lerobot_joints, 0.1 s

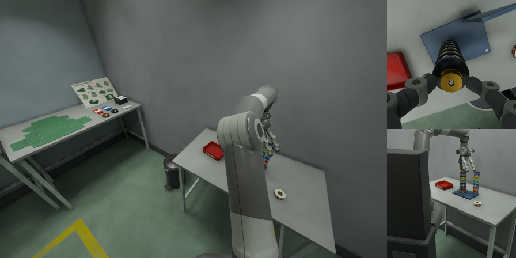R joints -17 40 -55 73 0 100 80, 652 -163 1030, -2 -2 -100, -83 -56 3, 40, tips 0 -33 175, 30 124 157, 0 31 178, -30 124 157. Torso joints 658. Base. Camera 28 161 1544, 82 4 -57, 4 -100 0
{"j1.pos": -17.4, "j2.pos": 39.9, "j3.pos": -54.9, "j4.pos": 73.3, "j5.pos": -0.2, "j6.pos": 99.7, "j7.pos": 80.3, "grip.pos": 27, "thumb_x.pos": 0.0, "thumb_y.pos": -32.9, "thumb_z.pos": 175.3, "index_x.pos": 30.3, "index_y.pos": 124.1, "index_z.pos": 156.9, "middle_x.pos": 0.0, "middle_y.pos": 30.8, "middle_z.pos": 177.8, "ring_x.pos": -30.3, "ring_y.pos": 124.1, "ring_z.pos": 156.9, "t1.pos": 657.8, "forward.pos": 0.0, "left.pos": 0.0, "turn_left.pos": 0.0}

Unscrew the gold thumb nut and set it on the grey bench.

{"j1.pos": -19.3, "j2.pos": 43.5, "j3.pos": -61.5, "j4.pos": 72.2, "j5.pos": 3.2, "j6.pos": 104.3, "j7.pos": 101.6, "grip.pos": 27, "thumb_x.pos": 0.0, "thumb_y.pos": -33.1, "thumb_z.pos": 175.2, "index_x.pos": 30.3, "index_y.pos": 124.1, "index_z.pos": 156.8, "middle_x.pos": 0.0, "middle_y.pos": 30.9, "middle_z.pos": 177.8, "ring_x.pos": -30.3, "ring_y.pos": 124.1, "ring_z.pos": 156.8, "t1.pos": 657.8, "forward.pos": 0.0, "left.pos": 0.0, "turn_left.pos": 0.0}
